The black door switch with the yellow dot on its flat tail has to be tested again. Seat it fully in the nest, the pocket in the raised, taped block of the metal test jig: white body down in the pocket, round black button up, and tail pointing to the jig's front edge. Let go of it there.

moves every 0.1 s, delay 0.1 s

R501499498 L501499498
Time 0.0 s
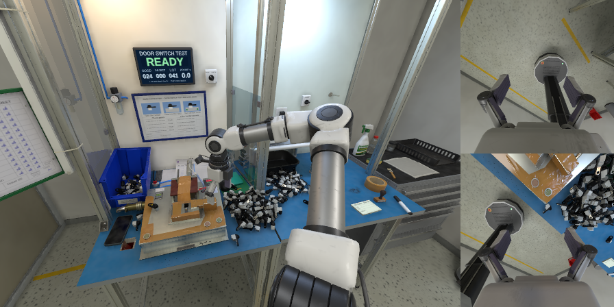C529 R492621382500600500553500585096e564545357 L362610238500600500553500585096e416511203

R495500500
R485502504501499501500
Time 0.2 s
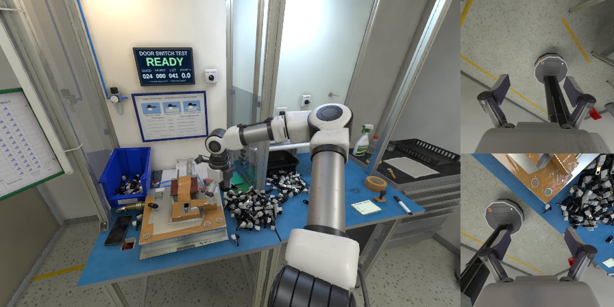C529 R492621382500600500553500585096e564545357 L362610238500600500553500585096e416511203

R473503509502498503500
R463505513503498504500 L499501498
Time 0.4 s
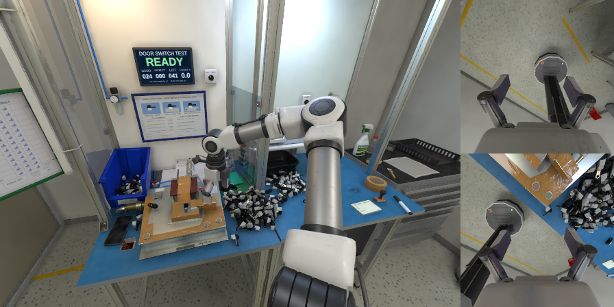C529 R488622383499600501552500585096e559541356 L361610238500600499553501585096e416511203

R456507516503498505500
R452508517504497506500
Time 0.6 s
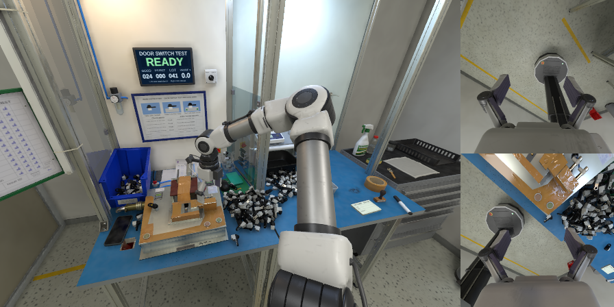C529 R480623386497600502551500586096e549535355 L361610238500600499553501585096e416511203

R450509518504496508500
R450510519505496509500
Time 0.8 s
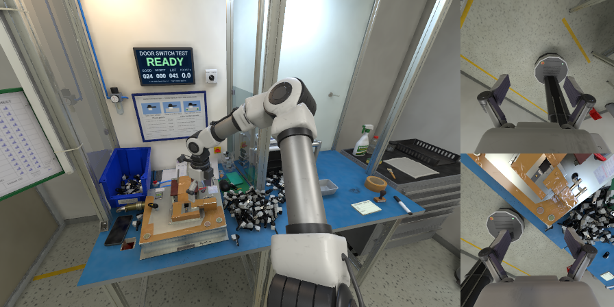C529 R471625390493600504549500587096e537531354 L362611238500600499553501585096e417511203

R450511519505496509500
R450511518505496509491
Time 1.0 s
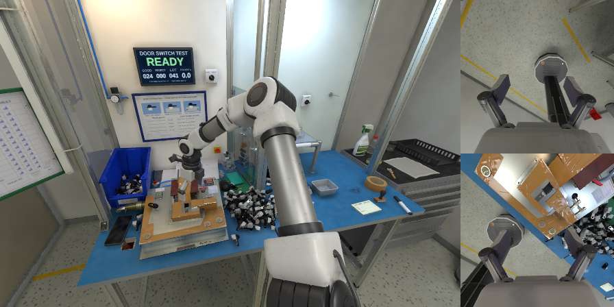C529 R461628394488599506547500588096e525530354 L362611238500600499553501585096e417511203

R450513518504496509500
R450515518504496509476
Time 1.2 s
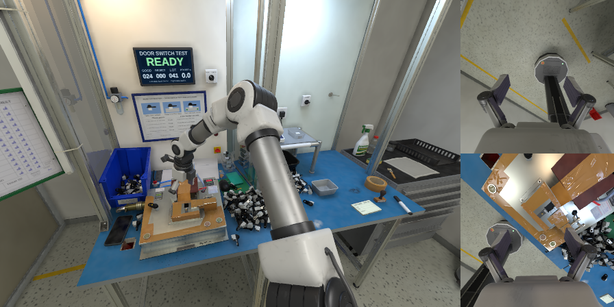C529 R451630398483598509544500590091e514531353 L362610238500600499553501585096e417511203

R451518518504496509500
R452520517504496508480
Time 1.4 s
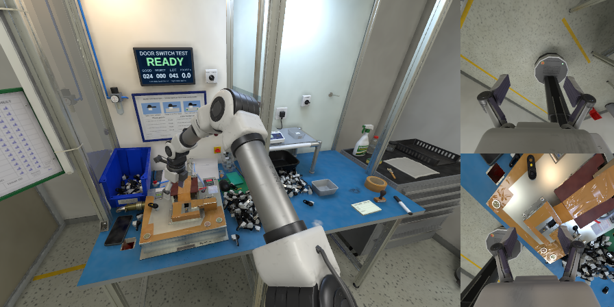C529 R441634402478597510542500591072e505535353 L362611238500600499553501585096e417511203

R454523516504496508500
R456526515504496508485
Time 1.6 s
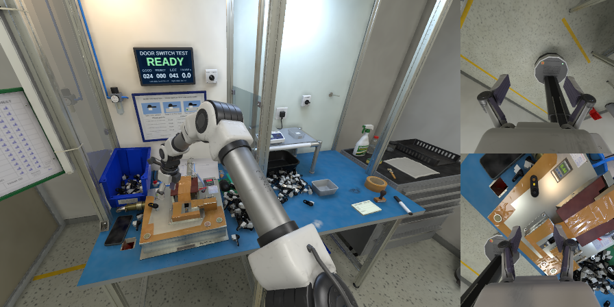C529 R431638405473596511539500592057e496541352 L362610238500600499553501585096e417511203

R463527513503497507500
R471526510
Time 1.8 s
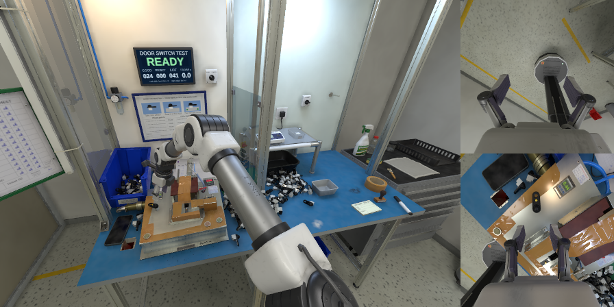C529 R423644408468594513537500593046e488548352 L362610238500600499553500585096e418511203

R480521507502499503500
R487517503
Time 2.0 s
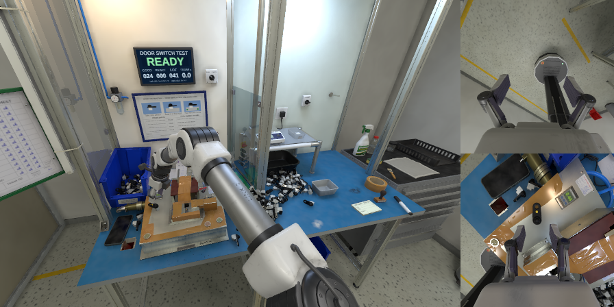C529 R417649410467593513536500593046e483556352 L362611238500600499553500585096e418510203

R494510501
R498506500
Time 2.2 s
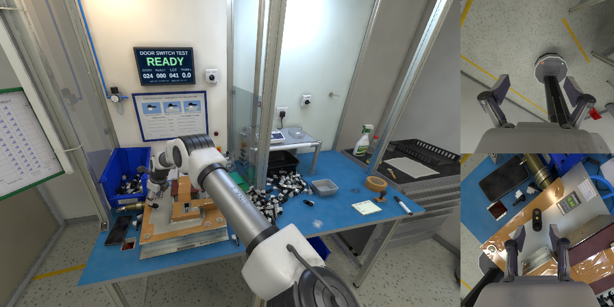C529 R415653411466593513536500593046e480561352 L362611238500600499553500585096e418510203

R499502500
hold
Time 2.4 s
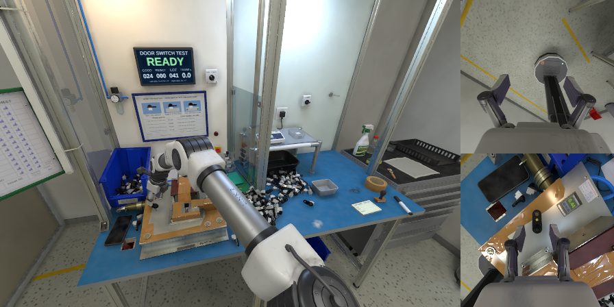C529 R415654412465593514536500593046e479563352 L362610238500600500553500585096e418510203

hold
hold
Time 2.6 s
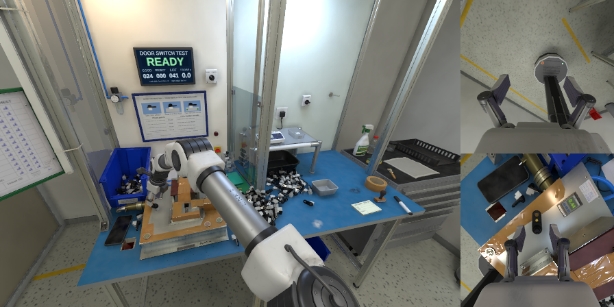C529 R414654412465593514536500593046e479564352 L362610238500600500553500585096e418510203

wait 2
R502498497
R502497496
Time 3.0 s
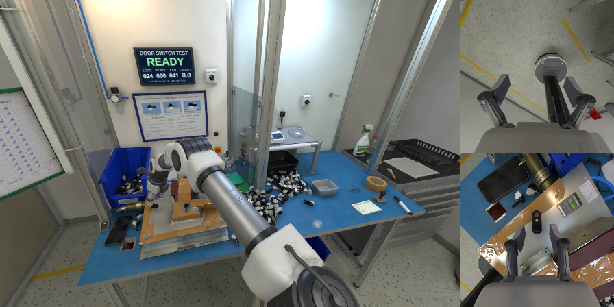C529 R414654412465593514536500593046e479564352 L362610238500600500553500585096e418511203

hold
hold
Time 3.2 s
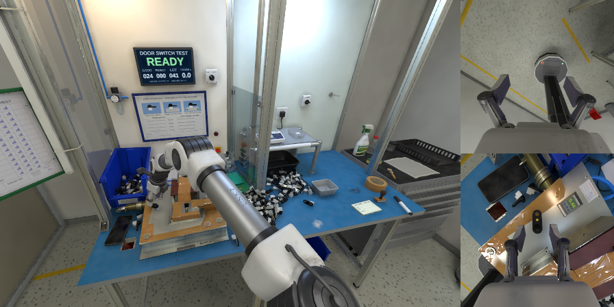C529 R415654411465593514536500593046e479563352 L362610238500600500553500585096e418510203

hold
hold
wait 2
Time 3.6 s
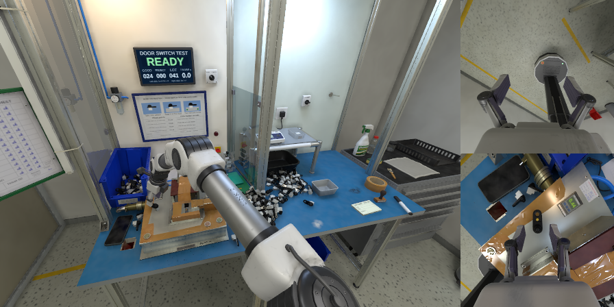C529 R415654411465593514536500593046e479563352 L362610238500600500553500585096e418511203

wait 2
R500502499500501500500
R499507500
R498513500
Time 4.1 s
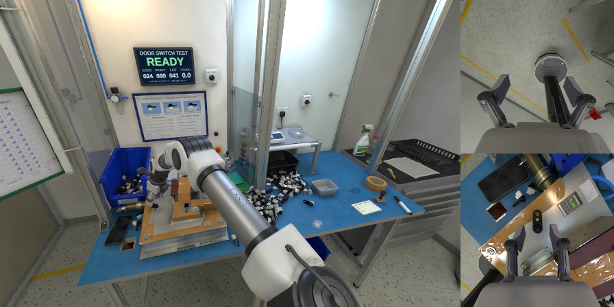C529 R415654411465593514536500593046e479563352 L362610238500600500553500585096e418510203

R499515499 L500499499
R500514498
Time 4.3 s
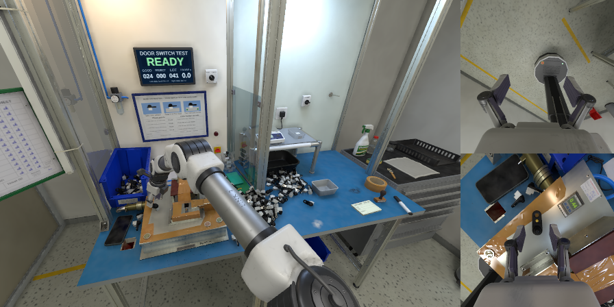C529 R414657412465593514537500593046e478566352 L362610238500600500553500585096e418511203

R501510498500501501500
R501506498
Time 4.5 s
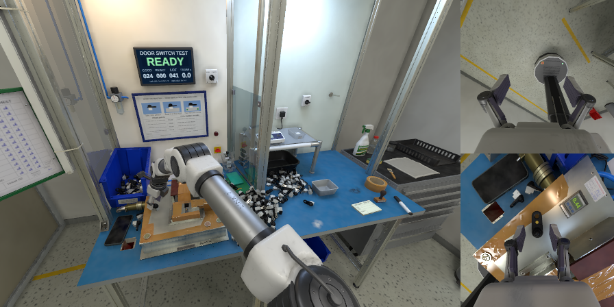C529 R414660412465593514537500593046e478569352 L362610238500600500553500585096e418511203

R501502498
hold
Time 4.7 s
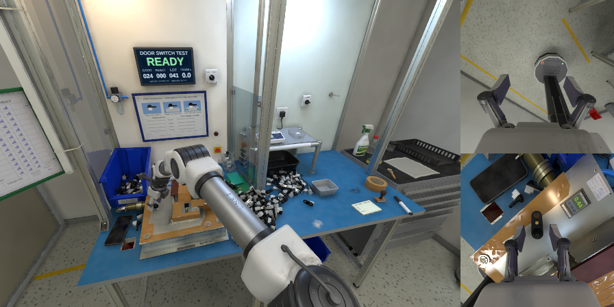C529 R414662412465593514537500593046e477570352 L362610238500600500553500585096e418510203

hold
R501499499500500500460
R501499499500500500460
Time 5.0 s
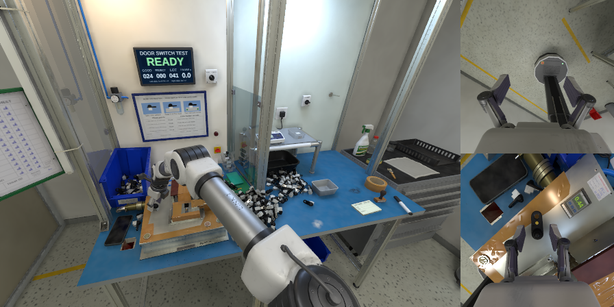C529 R414662412465593514537500593046e477570352 L362610238500600500553500585096e418510203

R501499498500500500460
R501499498500500500465
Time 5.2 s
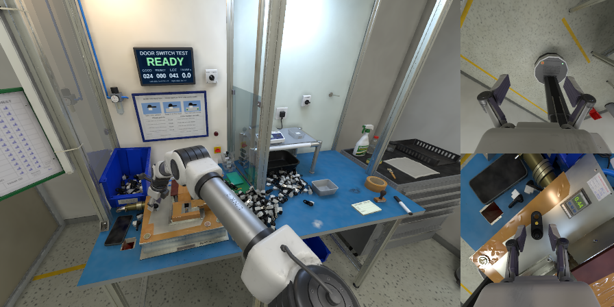C529 R414662412465593514537500593035e477571352 L362610238500600500553500585096e418511203

hold
hold
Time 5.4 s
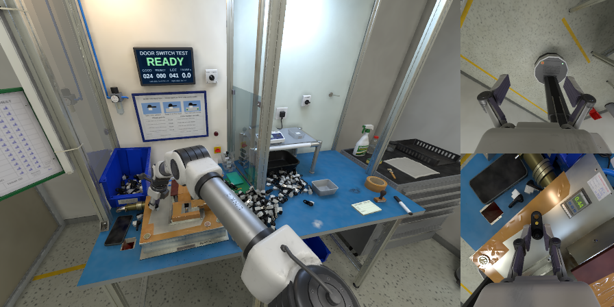C529 R414662412465593514537500593023e477570352 L362610238500600500553500585096e418511203

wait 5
R501500498
hold
hold
R502496496
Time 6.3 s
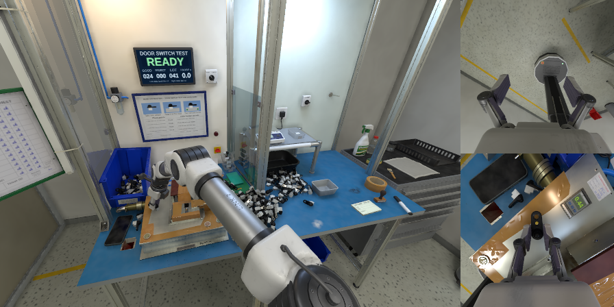C529 R414662412465593514537500593023e477571353 L362610238500600500553500585096e417511203

R503492493500499500500
R506489487501496500500
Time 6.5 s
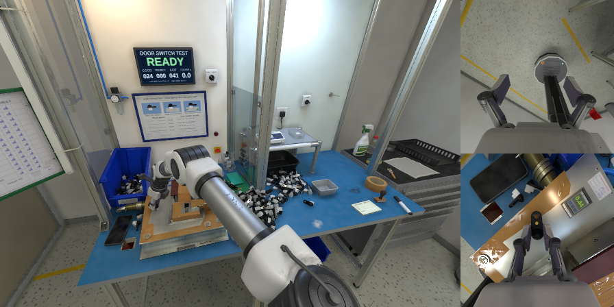C529 R414662411465593514537500593023e477570352 L362610238500600499553500585096e418511203

R509490481500492500500
R511493478500486500500
